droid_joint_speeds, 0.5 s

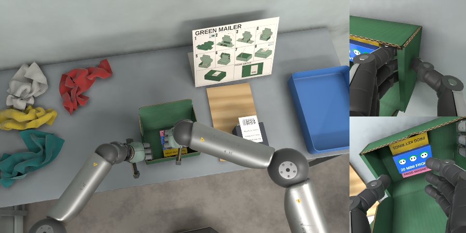R joints 102 1 -113 68 -69 14 83, 624 21 154, 11 4 -99, 23 97 6, 51, tips 0 -35 145, 23 33 147, 0 33 147, -23 33 147. L joints 87 38 -108 82 -49 11 44, 627 162 55, 12 -37 -92, 6 93 -36, 5, tips 0 12 144, 23 -9 147, 0 -10 146, -23 -9 146. Torso joints 750. Base. Camera 351 95 1302, 31 -6 -95, -19 -98 0

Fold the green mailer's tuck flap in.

[-0.04, 0.14, 0.20, 0.00, -0.10, -0.02, 0.51, 0.70, 0.000, 0.005, 0.000, 0.000, -0.005, 0.000, 0.000, -0.005, 0.000, 0.000, -0.005, 0.000, 0.00, 0.00, 0.00, 0.00, 0.00, 0.00, 0.00, 1.00, 0.000, 0.000, 0.000, 0.000, 0.000, 0.000, 0.000, 0.000, 0.000, 0.000, 0.000, 0.000, 0.000, 0.000, 0.000, 0.000]
